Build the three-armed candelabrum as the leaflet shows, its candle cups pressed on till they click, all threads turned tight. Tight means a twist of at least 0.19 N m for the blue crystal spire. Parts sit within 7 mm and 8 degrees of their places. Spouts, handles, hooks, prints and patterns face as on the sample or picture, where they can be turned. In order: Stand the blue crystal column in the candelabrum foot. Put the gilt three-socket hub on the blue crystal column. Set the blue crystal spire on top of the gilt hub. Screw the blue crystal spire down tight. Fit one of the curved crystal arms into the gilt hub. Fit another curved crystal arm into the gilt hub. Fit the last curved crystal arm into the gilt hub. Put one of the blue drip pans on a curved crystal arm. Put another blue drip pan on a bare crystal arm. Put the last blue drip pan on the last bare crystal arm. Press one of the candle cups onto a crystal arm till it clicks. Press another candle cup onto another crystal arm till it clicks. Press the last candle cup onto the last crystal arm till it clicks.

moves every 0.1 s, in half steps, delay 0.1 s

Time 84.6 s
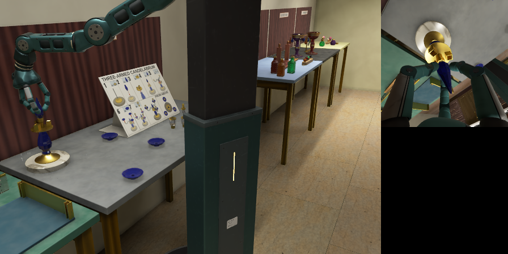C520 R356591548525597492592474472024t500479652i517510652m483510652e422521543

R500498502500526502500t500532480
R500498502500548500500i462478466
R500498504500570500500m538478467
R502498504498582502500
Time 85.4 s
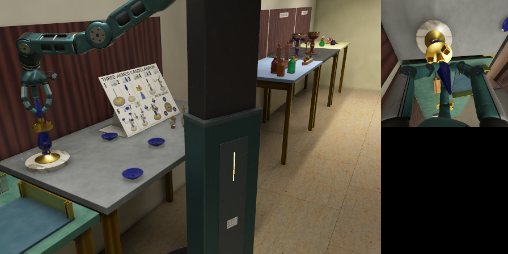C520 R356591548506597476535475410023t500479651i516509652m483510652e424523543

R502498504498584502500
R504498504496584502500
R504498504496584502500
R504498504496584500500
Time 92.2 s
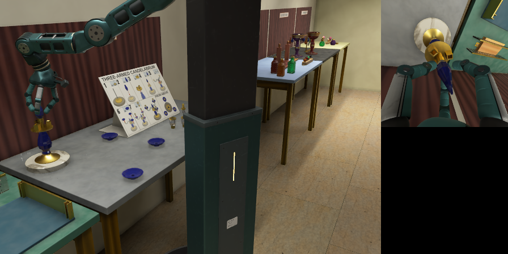C520 R356591549480596478447471420039t500473652i524514652m476514652e423522543

R498500500506380497500
R496500500506380497500
R496500500506380497500
R496500498504382498500
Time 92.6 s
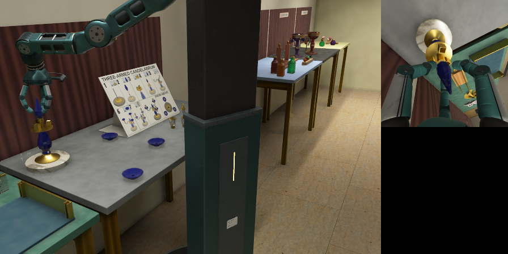C520 R356591548504597475525474407039t500473652i524514652m476514652e423523543

R496500498504390498500
R498498500502428500500
R500500500
R502500500500496500500
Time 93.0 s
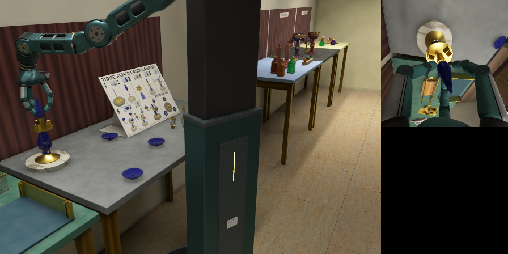C520 R355591548517597482569475432039t500473652i524514652m476514652e423523543

R502500500500500500500
R500500500
hold
hold
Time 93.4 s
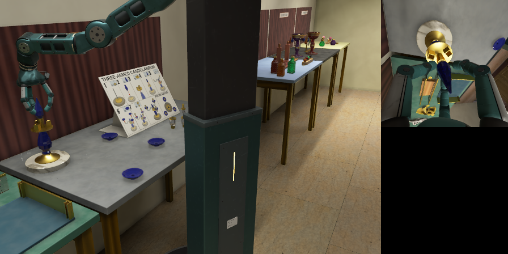C520 R355591548517597482569475432039t500473652i524514652m476514652e423523543

Rt500502500i498499500m502499500
Rt500504500i496498500m503498500
Rt500504500
Rt500504500i496498500m503498500
R500500500500502500500t500499500i496498500m503498500
Rt500499500i496498500m503498500
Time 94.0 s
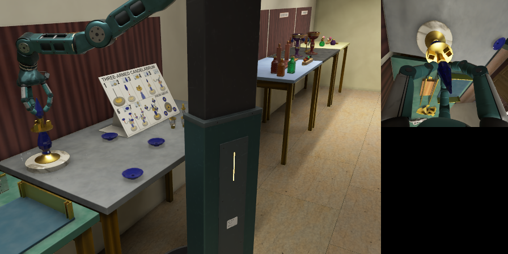C520 R355591548517597482569475432030t500476653i520511652m480512652e423523543

R502502500500502500500i499499500m504498500
R502504500500504500500i501500500m501499500
R500508500500510500500t500511496i487493494m512493494
R500512500500516500500t500519491i477487486m522487486
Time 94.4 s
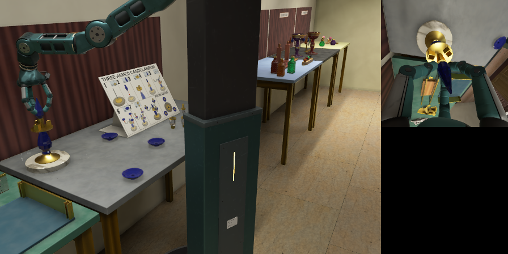C520 R355592548516597481567475430028t500476652i519511652m482511652e423523543

R500516502500526500500t500523488i471483480m527484481
R502518502500536500500t500524487i468482477m530482478
R502518500498546500500t500526485i466480474m534481474
R502518500498552500500t500529483i463479470m537479470
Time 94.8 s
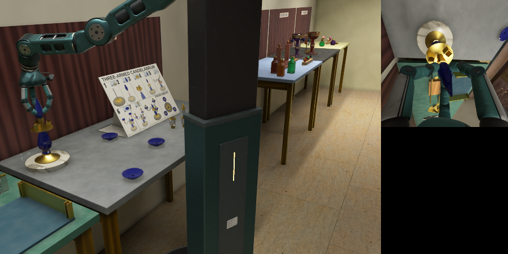C520 R356593549511597479552476418023t500479651i517510651m483510651e423521543

R502518500498544500500t500530482i462478468m538478468
R502518500500530498500
R494504501500488498500
hold
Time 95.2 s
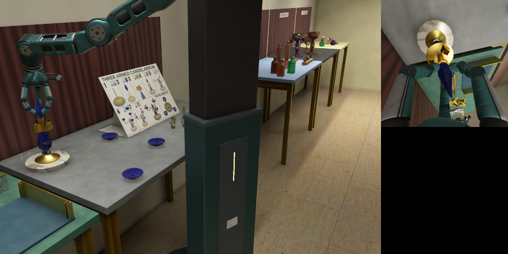C520 R356593549504597476530476408023t500480650i516509651m483510651e422521542

hold
hold
hold
R496516500500502500500
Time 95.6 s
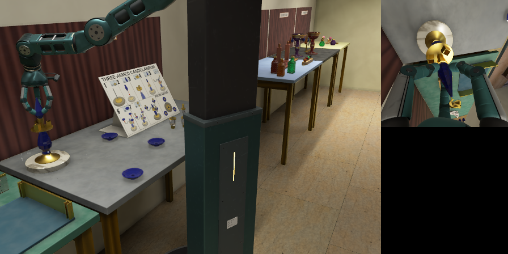C520 R356593549507597477538476411023t500480650i516509651m483510651e423522542

R496526500498508500500i462479468
R496528500498524502500
R496528500498538500500
R496528500498530498500
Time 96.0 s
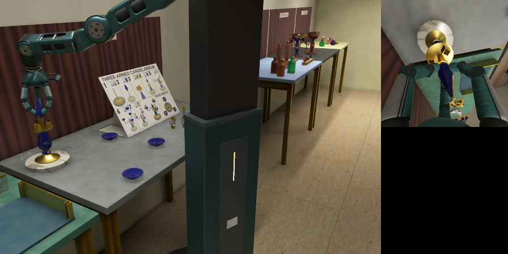C520 R356593549503597476529476407023t500480650i516509650m483510651e421519543

R496528500498514498500
hold
hold
R494524501500512498500
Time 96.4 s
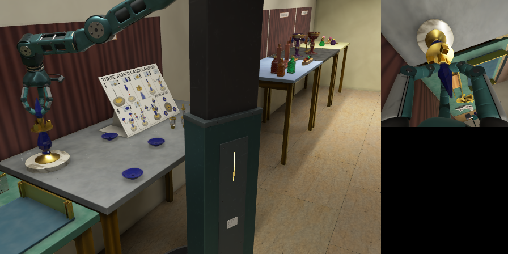C520 R356593549500597475519475405023t500480650i516509650m483510651e422520543

R494522501498526498500
R496520500498542500500
R496520500496552500500
R496522500496558500500
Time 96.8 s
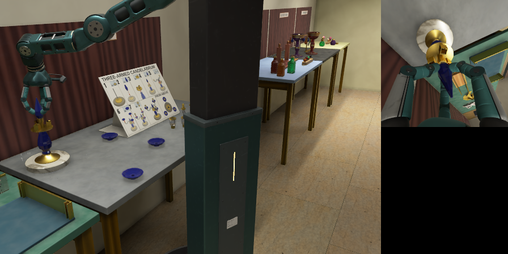C520 R356593549495597475499475403023t500480650i516509650m483510651e422520542

R496522500496560500500
R498522500496562502500
R496522498496560502500
R496522498496560500500
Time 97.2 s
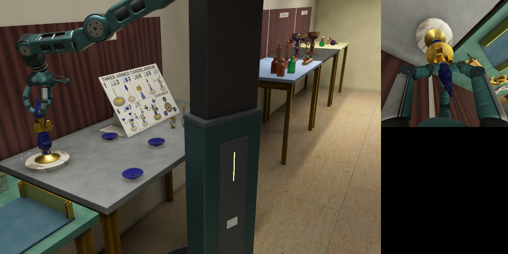C520 R356593548483596477461472412023t500480650i516509650m483510651e422520542

R496522498494560501500
R496522500494560501500
R496522500494560501500
R496520498494558499500
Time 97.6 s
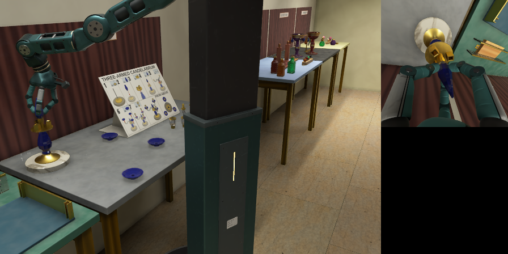C520 R356593548475595484429470436023t500480650i516509650m483510651e421518543

R496520498494558501500
R496522498494560501500
R496520498496558500500
R496520500496548500500
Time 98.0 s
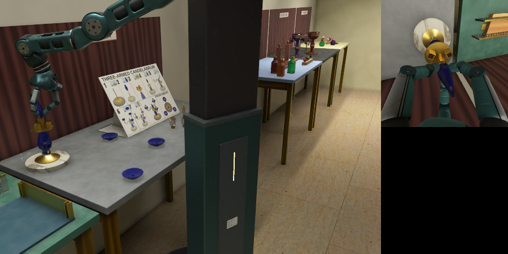C520 R356593548470595493409469471023t500480650i516509651m483510651e419516543

R496520500496534500500
R496520500496520500500
hold
hold
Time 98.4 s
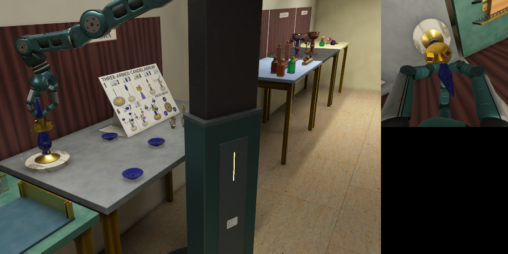C520 R356593548470595499405470491023t500480650i516509651m483510651e419515543

R496520500498512502500
R496520500496524502500
R496520500496540502500
R496520500496552502500
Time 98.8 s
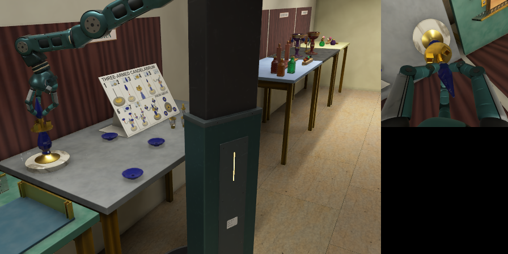C520 R356593548469595501405469502023t500480650i516509651m483510651e420516543

R496520498496558500500
R496520498494560501500
R496520498494560503500
R496520498494558503500
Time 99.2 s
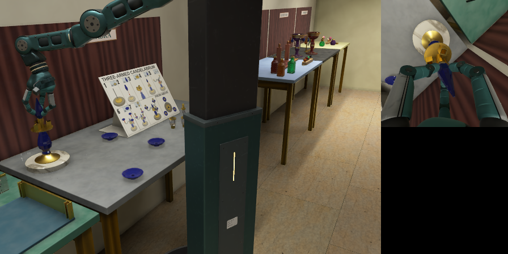C520 R356593548472595512414470540023t500480650i516509651m483510651e420517544

R496520498496558502500
R496520498496560500500
R496520498496560500500
R496520500494560503500
